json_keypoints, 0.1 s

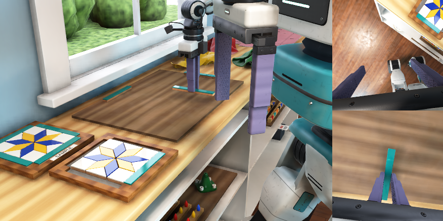R 216 -474 55, -1 0 -100, -67 -74 1, 18. L 340 180 252, 0 0 -100, 0 -100 0, 128. Base. Camera 571 701 485, -20 -90 -39, -97 22 -2
{"right": {"points": [217.3, -473.6, 175.5, 229.5, -459.8, 55.3, 203.5, -488.2, 55.6]}, "left": {"points": [339.6, 179.7, 371.9, 339.6, 105.8, 251.9, 339.7, 253.8, 252.0]}, "base": [0.0, 0.0, 0.000]}

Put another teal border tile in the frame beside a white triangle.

{"right": {"points": [251.1, -432.0, 176.0, 261.6, -420.0, 55.9, 239.7, -444.0, 56.0]}, "left": {"points": [340.1, 179.7, 371.6, 340.1, 105.7, 251.6, 340.1, 253.7, 251.6]}}
